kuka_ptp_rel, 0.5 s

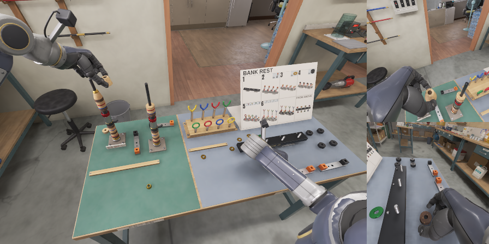R joints 77 47 -97 92 3 -100 146, 429 -471 24, 41 -23 -88, -50 -87 0, 29, tips 15 17 125, 15 77 126, 6 43 74, -10 40 66, -21 39 60. L joints 37 89 -58 77 77 -76 46, 617 126 374, 0 -47 -88, -100 0 0, 14, tips 15 -24 124, 15 -63 126, 7 -44 67, -10 -41 59, -22 -41 54. Torso joints 590. Base. Head -12 45. Camera 113 -17 652, 69 -15 -71, -21 -98 0

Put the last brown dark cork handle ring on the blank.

R: PTP_REL {A1 0.25, A2 -0.66, A3 -0.55, A4 -0.79, A5 -0.63, A6 0.90, A7 0.32}
R: GRIP(16.2)
R: SET_thumb({thumb_x 0.5, thumb_y 7.2, thumb_z 0.1})
R: SET_index({index_x 0.2, index_y -10.6, index_z 0.1})
L: GRIP(0.0)
L: SET_thumb({thumb_x 1.1, thumb_y -0.1, thumb_z 0.4})
